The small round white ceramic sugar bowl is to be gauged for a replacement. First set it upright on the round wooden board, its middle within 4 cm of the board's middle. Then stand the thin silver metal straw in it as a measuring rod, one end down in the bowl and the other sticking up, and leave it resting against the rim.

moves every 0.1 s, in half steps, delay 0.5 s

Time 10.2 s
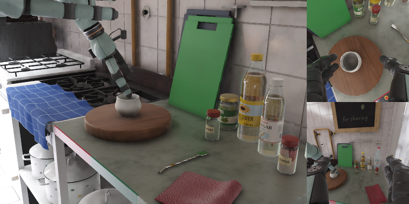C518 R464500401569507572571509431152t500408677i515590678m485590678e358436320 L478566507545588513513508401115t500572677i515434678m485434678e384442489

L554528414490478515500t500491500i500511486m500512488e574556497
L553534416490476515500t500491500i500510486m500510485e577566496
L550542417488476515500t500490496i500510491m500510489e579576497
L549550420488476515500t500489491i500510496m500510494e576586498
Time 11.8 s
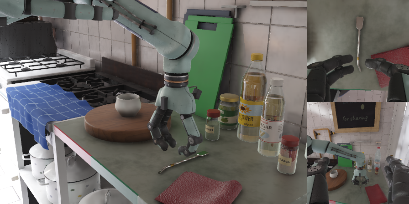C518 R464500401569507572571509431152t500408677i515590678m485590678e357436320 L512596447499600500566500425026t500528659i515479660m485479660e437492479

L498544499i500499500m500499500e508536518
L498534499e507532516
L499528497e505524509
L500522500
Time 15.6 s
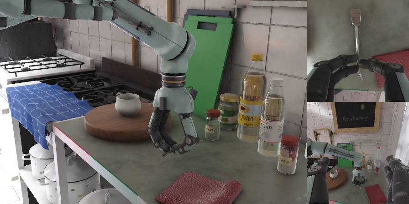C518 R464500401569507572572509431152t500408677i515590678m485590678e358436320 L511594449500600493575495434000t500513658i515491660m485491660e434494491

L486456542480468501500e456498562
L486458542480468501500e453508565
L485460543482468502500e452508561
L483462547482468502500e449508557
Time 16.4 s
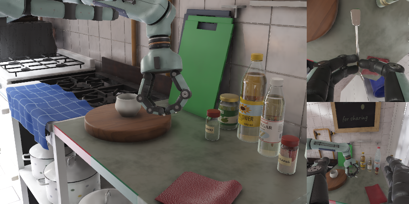C518 R464500401569507572572509431152t500408677i515590678m485590678e358436320 L506574464510595469597483480000t500513658i515491660m485491660e416493519

L482462545480468501500e444514544
L482462545480468501500e445512541
L483464547480468501500e443506535
L483466547482468502500e444506532
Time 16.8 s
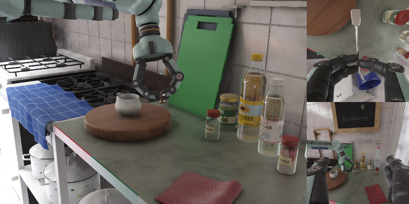C518 R464500401569507572572509431152t500408677i515590678m485590678e358436320 L503565474518590460598483506000t500513658i515491660m485491660e404495530

L482470545482468502500i500504498e442512531
L482478546480468501500e441512530
L483488549481468499500e441518530
L482498546483468500500e443528529
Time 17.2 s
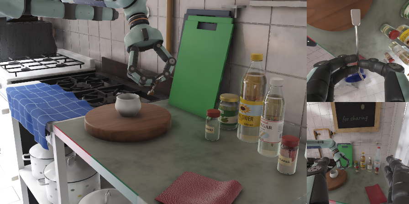C518 R464500401569507572572509431152t500408677i515590678m485590678e358436320 L500558482527584454595485529000t500513658i515491660m485491660e395497537

L482508545483470500500
L485512537485476500500
L489510528489484500500
L495506513496492500500
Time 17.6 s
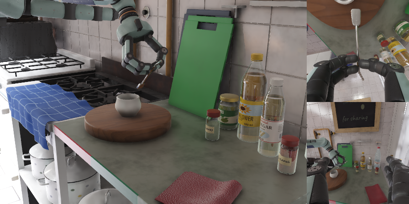C518 R464500401569507572572509431152t500408677i515590678m485590678e358436320 L496551494540577451583492555000t500513659i515491660m485491660e380499546

hold
L500500500500500500500
L500500500
L499504502
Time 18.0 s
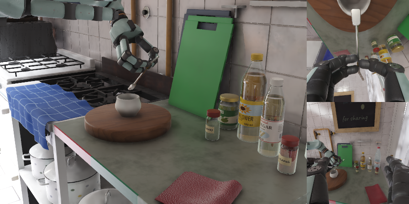C518 R464500401569507572572509431152t500408677i515590678m485590678e357436320 L493552502550572451571500571000t500513659i515491660m485491660e370503550

L497520503
L493540506
L490552509
L489554511
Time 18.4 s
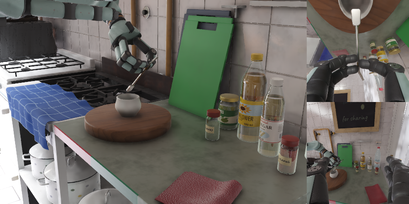C518 R464500401569507572571509431152t500408677i515590678m485590678e357436320 L493553503551571451569500572000t500513659i515491660m485491660e369503550

L490544509
L490534509e491526507
L490528509
L490526509
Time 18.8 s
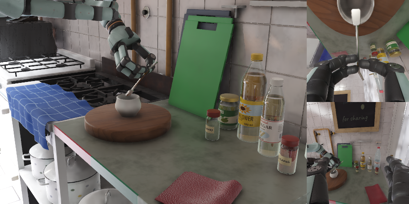C518 R464500401569507572571509431152t500408677i515590678m485590678e357436320 L492560505551571451569501572000t500513659i515491660m485491660e368507551

L491524507
L493520506
L496512505
hold
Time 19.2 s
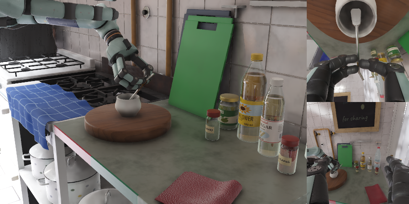C518 R464500401569507572571509431152t500408677i515590678m485590678e357436320 L490568507551571451569500572000t500513659i515491660m485491660e366513553

hold
hold
Lt500499500i500502499m500501500
Lt500499500i500501500m500500501
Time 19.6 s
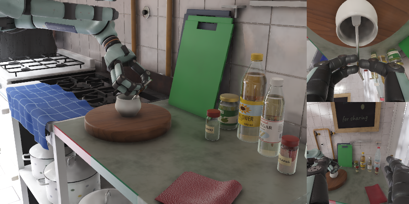C518 R464500401569507572571509431152t500408677i515590678m485590678e357436320 L488572508551571451569501572000t500513659i515491660m485491660e365515553

Lt500501500i500499500m500499500
hold
Lt500502500i500498500m500498500
Lt500504500i500495500m500495500
Lt500507500i500492500m500492500
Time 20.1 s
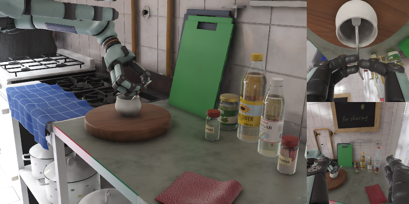C518 R464500401569507572571509431152t500408677i515590678m485590678e357436320 L488573508551571451569500572000t500513659i515491660m485491660e365515553

Lt500509500i500489500m500490500
Lt500506500m500492500
hold
hold
